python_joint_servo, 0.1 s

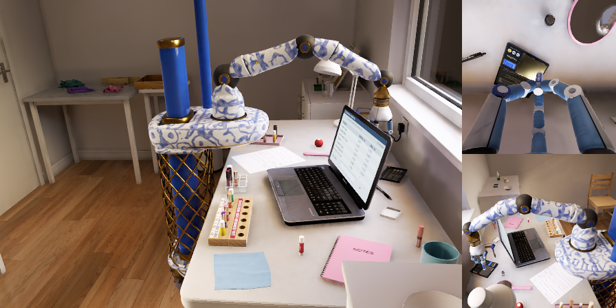R joints 1 65 -6 55 6 61 -67, 676 -47 125, -1 0 -100, 50 87 -1, 10, tips 0 -13 146, 10 5 146, -13 7 146. Torso joints 574. Base. Camera 307 -1600 695, -14 92 -37, 99 13 -5
arm.servo_j([0.023, 1.135, -0.113, 0.956, 0.112, 1.062, -1.172])
arm.gripper.move(0.010)
arm.move_thumb(0.000, -0.013, 0.146)
arm.move_index(0.010, 0.005, 0.146)
arm.move_middle(-0.013, 0.007, 0.146)
torso.move(0.574)
base.move(0.000, 0.000, 0.000)

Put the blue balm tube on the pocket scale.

arm.servo_j([0.061, 1.184, -0.109, 0.919, 0.109, 1.041, -1.203])
arm.gripper.move(0.000)
arm.move_thumb(0.000, -0.002, 0.140)
arm.move_index(-0.003, -0.002, 0.137)
arm.move_middle(0.001, -0.003, 0.137)
